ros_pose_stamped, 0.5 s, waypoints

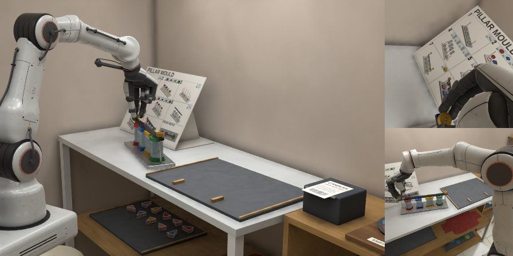R 703 63 926, 0 0 -100, 97 23 0, 17, tips 21 47 176, 34 85 178, 9 86 178, -15 61 80, -31 59 72. Base. Camera -880 -1125 1350, 84 49 -24, 51 -86 0
pose: {position: {x: 0.7031, y: 0.0629, z: 0.9260}, orientation: {x: -0.619, y: -0.785, z: 0.002, w: 0.001}}
gripper: {position: 0.0172}
thumb: {thumb_x: 0.0208, thumb_y: 0.0471, thumb_z: 0.1764}
index: {index_x: 0.0338, index_y: 0.0853, index_z: 0.1776}
middle: {middle_x: 0.0093, middle_y: 0.0858, middle_z: 0.1780}
ring: {ring_x: -0.0145, ring_y: 0.0613, ring_z: 0.0796}
little: {little_x: -0.0311, little_y: 0.0591, little_z: 0.0721}
base: {forward: 0.0000, left: 0.0000, turn_left: 0.000}

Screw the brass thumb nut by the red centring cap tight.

pose: {position: {x: 0.7038, y: 0.0632, z: 0.9270}, orientation: {x: -0.726, y: -0.688, z: 0.003, w: -0.002}}
gripper: {position: 0.0023}
thumb: {thumb_x: 0.0300, thumb_y: 0.0761, thumb_z: 0.1663}
index: {index_x: 0.0317, index_y: 0.0740, index_z: 0.1736}
middle: {middle_x: 0.0083, middle_y: 0.0712, middle_z: 0.1711}
ring: {ring_x: -0.0148, ring_y: 0.0618, ring_z: 0.0792}
little: {little_x: -0.0305, little_y: 0.0591, little_z: 0.0721}
base: {forward: 0.0000, left: -0.0001, turn_left: 0.000}
